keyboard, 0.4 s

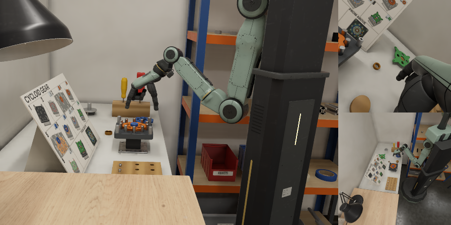R -96 370 1461, 0 99 11, -100 0 -3, 74, tips 20 -7 149, 20 120 150, 8 52 89, -13 49 80. Base. Camera 487, 2 26 97, 100 -7 0

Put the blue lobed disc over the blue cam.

> d4 f10 w43 k3 e16 x1
